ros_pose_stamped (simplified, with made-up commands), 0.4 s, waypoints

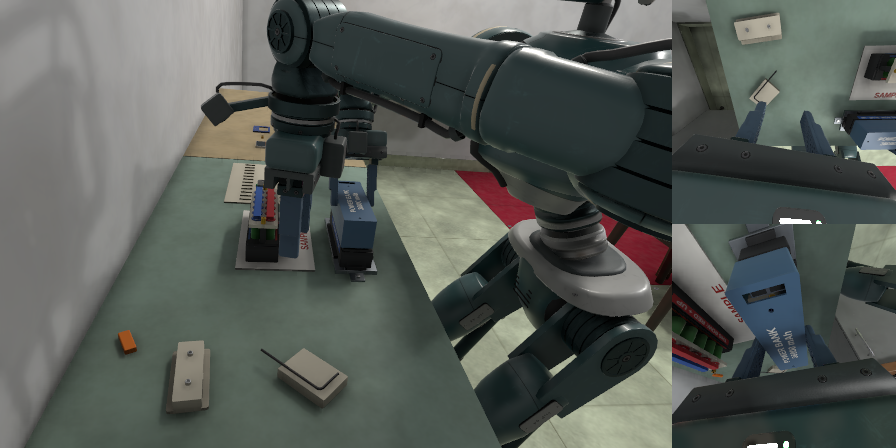R 336 -52 91, -2 44 -90, -100 1 3, 54. L 454 222 171, -1 1 -100, -25 -97 -1, 49. Base. Camera 488 665 417, -16 -87 -46, -99 12 11
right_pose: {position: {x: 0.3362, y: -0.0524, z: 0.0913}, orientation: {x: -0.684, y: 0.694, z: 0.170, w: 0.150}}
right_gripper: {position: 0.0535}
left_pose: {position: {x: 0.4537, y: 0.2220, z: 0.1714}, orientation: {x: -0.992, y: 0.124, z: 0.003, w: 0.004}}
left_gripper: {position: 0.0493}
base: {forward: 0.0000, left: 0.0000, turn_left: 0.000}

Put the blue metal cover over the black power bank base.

right_pose: {position: {x: 0.3352, y: -0.0521, z: 0.0862}, orientation: {x: -0.683, y: 0.694, z: 0.174, w: 0.148}}
right_gripper: {position: 0.0436}
